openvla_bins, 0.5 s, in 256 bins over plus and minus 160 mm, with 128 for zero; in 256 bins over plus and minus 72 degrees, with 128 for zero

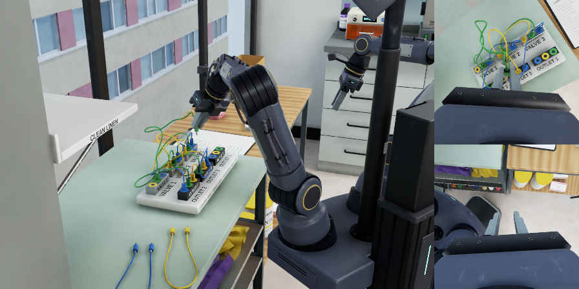R 407 -137 1745, -36 83 43, 17 -40 90, 30. L -60 -63 1565, -42 68 61, 79 -5 61, 12. Base. Camera 788, -1 -92 -40

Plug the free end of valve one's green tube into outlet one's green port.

128 128 128 128 128 128 70 189 125 215 155 108 129 0 128 128 128
